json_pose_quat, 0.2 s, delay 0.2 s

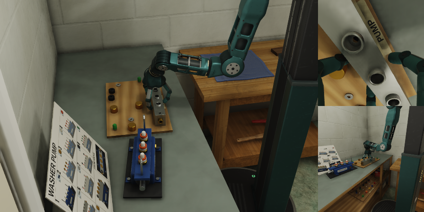R 452 -38 50, -1 0 -100, -65 76 0, 70, tips 0 -44 151, 36 21 150, -39 22 152. Base. Camera 333 1253 934, 6 -82 -57, -100 -7 -2
{"arm": {"position": [0.452, -0.038, 0.050], "rotation": [0.003, 0.345, -0.938, -0.001], "gripper": 0.070, "thumb": [0.000, -0.044, 0.151], "index": [0.036, 0.021, 0.150], "middle": [-0.039, 0.022, 0.152]}, "base": [0.000, 0.000, 0.000]}

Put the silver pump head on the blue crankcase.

{"arm": {"position": [0.453, -0.038, 0.049], "rotation": [0.002, 0.345, -0.938, -0.001], "gripper": 0.057, "thumb": [0.000, -0.036, 0.142], "index": [0.032, 0.019, 0.143], "middle": [-0.032, 0.018, 0.141]}}
